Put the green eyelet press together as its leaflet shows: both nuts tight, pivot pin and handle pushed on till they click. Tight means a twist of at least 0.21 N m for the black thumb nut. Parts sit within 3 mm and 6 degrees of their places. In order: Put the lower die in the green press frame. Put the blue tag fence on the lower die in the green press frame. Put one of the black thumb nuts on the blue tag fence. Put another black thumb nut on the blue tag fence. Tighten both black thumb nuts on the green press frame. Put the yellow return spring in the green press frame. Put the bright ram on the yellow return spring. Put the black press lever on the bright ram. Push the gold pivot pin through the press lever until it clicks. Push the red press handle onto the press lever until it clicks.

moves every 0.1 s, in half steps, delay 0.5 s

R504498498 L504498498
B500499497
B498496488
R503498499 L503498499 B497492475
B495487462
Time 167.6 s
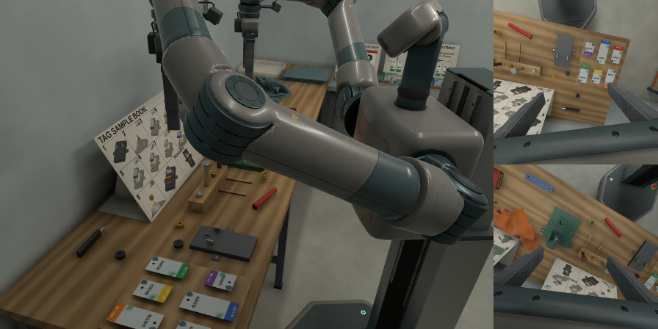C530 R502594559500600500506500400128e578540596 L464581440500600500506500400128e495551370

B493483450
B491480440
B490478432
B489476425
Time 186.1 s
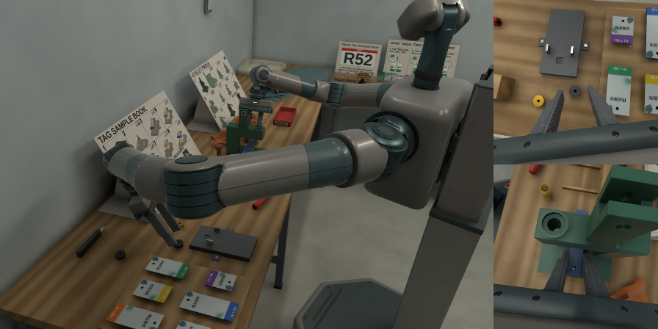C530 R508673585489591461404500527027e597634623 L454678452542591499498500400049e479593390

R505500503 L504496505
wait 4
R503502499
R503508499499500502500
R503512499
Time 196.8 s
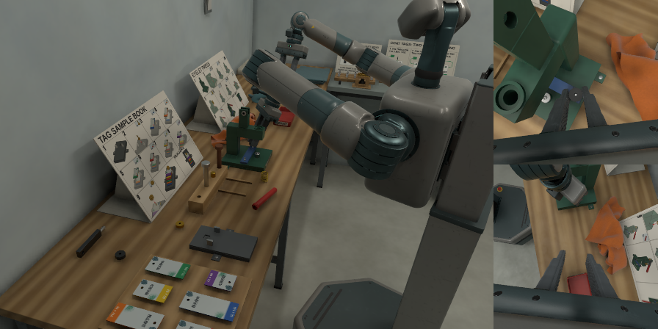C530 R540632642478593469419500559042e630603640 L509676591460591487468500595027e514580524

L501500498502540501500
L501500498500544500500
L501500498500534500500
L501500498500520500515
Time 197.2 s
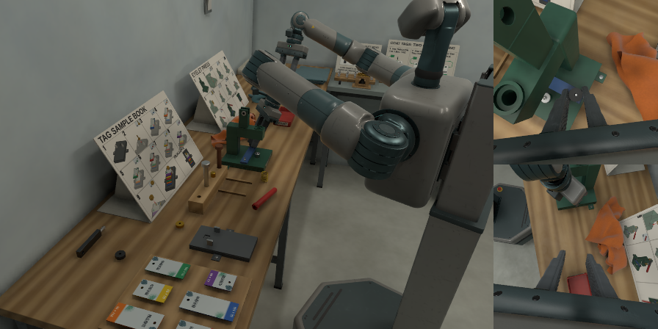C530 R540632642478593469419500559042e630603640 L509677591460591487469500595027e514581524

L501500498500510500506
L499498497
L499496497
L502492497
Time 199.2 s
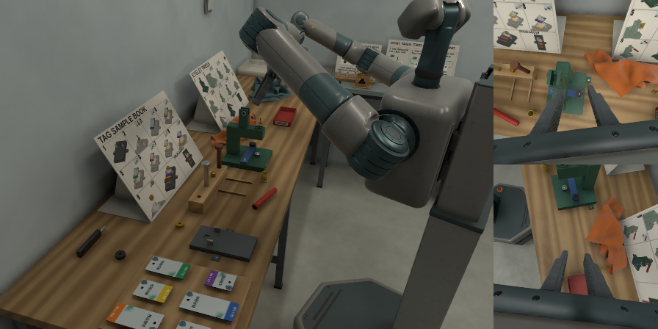C530 R540633642478593469419500559033e630603640 L511624590458591502505500600049e512548509

R425590368 L445430404500512500500
R424590365 L428460377500512500500
R424590365 L418482359500512500500
R426590369 L415492353500512500500
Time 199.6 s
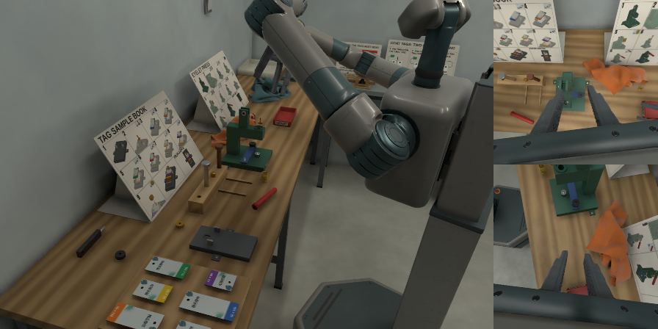C530 R533642629478593470419500559033e626609639 L510598588458591506513500599049e515536502

R436590384 L415498350500514500500
R446584405 L416500348500514500500e427514341
R463572434 L414500347498512499500e435520339
R477556457 L414498347498512499500
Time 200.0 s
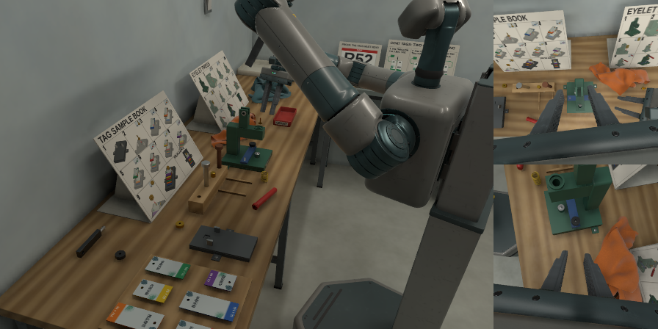C530 R521656610478593470419500559033e617617635 L500590572458591508519500598049e506531484

R489536476 L414498347498512499500
R495520490502500501500 L414498347498512499500
L414500347498512499500
L416500348500512500500e478556342
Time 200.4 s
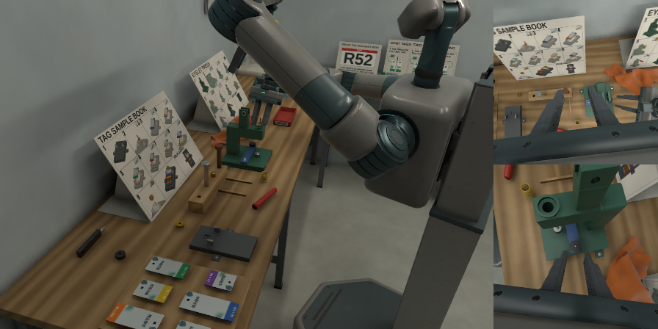C530 R511671593478593469419501559033e608625631 L485590547459590512527499596049e494532460

R501498498 L416500348499512502500e488560346
L415498350499512502500e496562351
L415498350497512501500e501568359
L415500350498512499500e507572365
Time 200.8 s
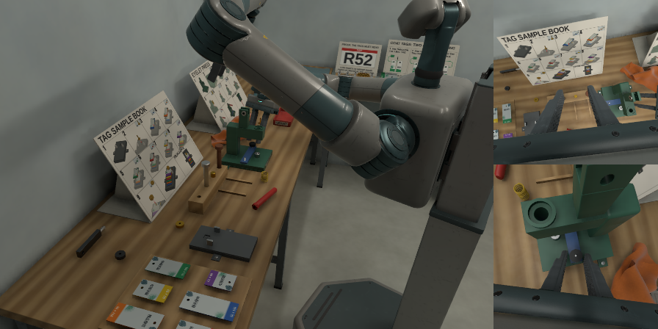C530 R510674592478593470419500559033e607628629 L474590527460591514533499595049e486538434

L415500350498512499500e513572374
L415500350500512500500
L415498350499512502500
L420498356499512502500
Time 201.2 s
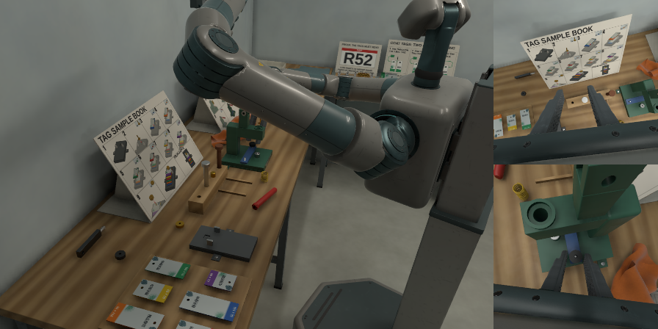C530 R510674591478593470419500559033e607628629 L460589504461590517539499592049e485548410

L442498393
hold
L488498474
hold
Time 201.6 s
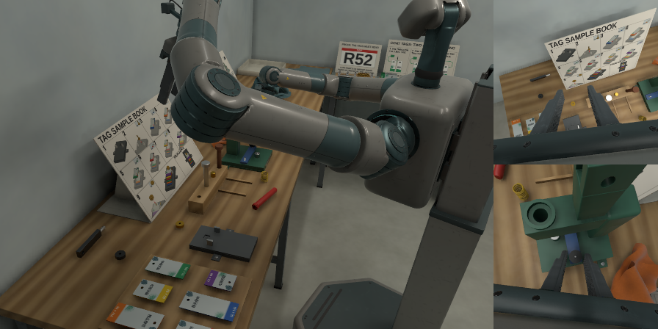C530 R510674591478593470419500559033e607628629 L447590482463591520545499589049e487559391

hold
L503498499
hold
hold
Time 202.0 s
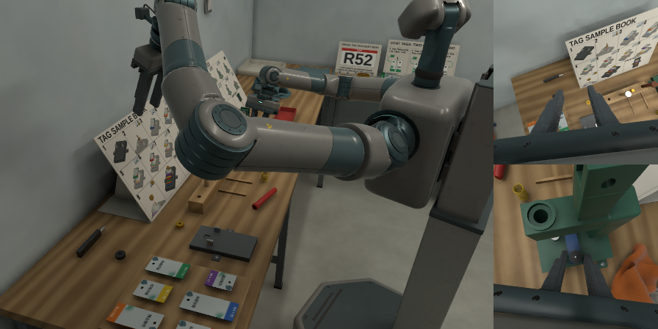C530 R510674591478593470419500559033e607628629 L439590468463591521549499587049e490566382

R503498502 L505498503
L507496504500502500500
hold
R503498502 L505496503
